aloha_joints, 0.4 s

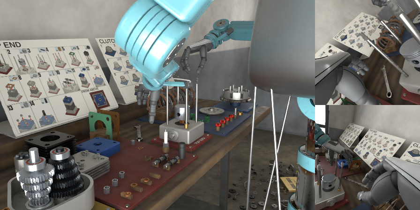R joints 48 8 -28 52 78 -75 -41, 515 -29 210, -32 39 -86, 52 84 19, 21, tips 15 29 125, 21 65 125, 4 65 125. L joints 10 45 -44 105 -8 -34 53, 452 223 112, 34 -3 -94, -90 28 -34, 91, tips 15 13 123, 21 -93 125, 4 -91 125. Torso joints 467. Base. Camera -312 704 340, 80 -55 -23, -57 -82 -1
[0.174, 0.787, -0.772, 1.829, -0.143, -0.594, 0.919, 0.94, 0.015, 0.013, 0.123, 0.021, -0.093, 0.125, 0.004, -0.091, 0.125, 0.835, 0.134, -0.496, 0.903, 1.356, -1.303, -0.717, 0.22, 0.015, 0.029, 0.125, 0.021, 0.065, 0.125, 0.004, 0.065, 0.125, 0.467, 0.000, 0.000, 0.000]

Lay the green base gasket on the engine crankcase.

[0.505, 1.006, -1.084, 1.665, 0.097, -0.247, 0.595, 0.59, 0.015, -0.005, 0.124, 0.021, -0.073, 0.125, 0.004, -0.072, 0.125, 0.835, 0.134, -0.495, 0.902, 1.356, -1.303, -0.718, 0.22, 0.016, 0.029, 0.124, 0.021, 0.065, 0.125, 0.004, 0.065, 0.125, 0.467, 0.000, 0.000, 0.000]
